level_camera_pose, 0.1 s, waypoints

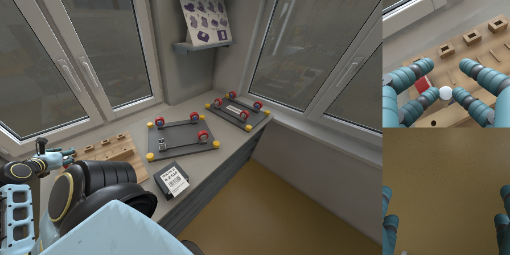R 328 693 -231, 0 100 0, 57 -1 82, 112, tips 19 -66 131, 19 66 131, -19 66 131, -19 -66 131. L -542 443 341, -27 55 79, 96 21 18, 26, tips 18 21 131, 19 -21 131, -19 -15 130, -19 15 130. Base. Head 44 41. Camera 1266, 0 65 76, 100 0 0
R582673192500600500557499582112t500500500i500500500m500500500r500500500 L364611335473555579596521518026t500500500i500500500m500500500r500500500 B500500500 E500500

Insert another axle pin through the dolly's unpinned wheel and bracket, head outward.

L373610339477558578593537501027i500499500m500510496r500490496 B501500500 E499500
